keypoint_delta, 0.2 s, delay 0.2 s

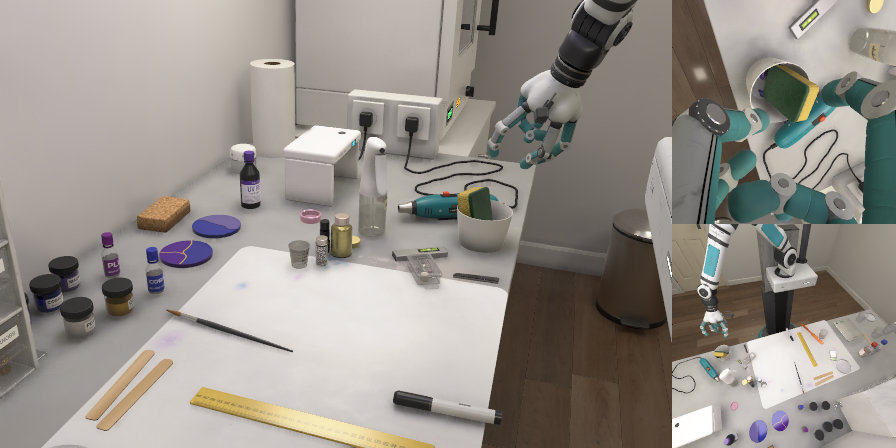R 331 372 1119, -29 91 29, -11 -33 94, 59, tips 0 -33 147, 56 -18 147, -13 -17 94, -35 48 146, -31 -10 147. Camera 576, 1 42 91, 100 -2 0

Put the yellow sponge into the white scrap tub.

R501499500499498502500502494t500500500i500500500m500500501r500500500l500500500
